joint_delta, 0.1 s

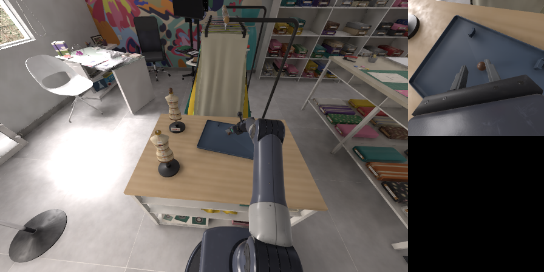R joints 4 76 44 50 37 103, 801 49 820, 53 42 -73, 61 -79 -1, 42. Torso joints 507. Base. Head 6 45. Camera 23 161 1534, 70 7 -71, 10 -100 0

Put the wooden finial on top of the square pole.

R503525472499501499500 B500500500
